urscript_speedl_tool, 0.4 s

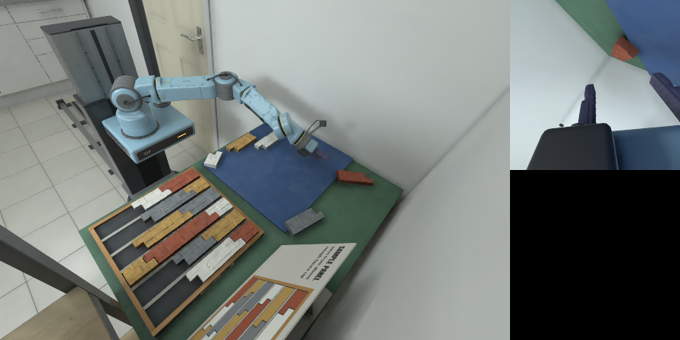R 298 582 604, 83 40 -39, -1 71 70, 72. Camera 700, 5 74 67, 100 -7 0

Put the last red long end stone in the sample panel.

speedl(in_tool([-0.014, -0.050, 0.087, 0.53, -0.08, 0.69]), a=5)
rq_move(0)
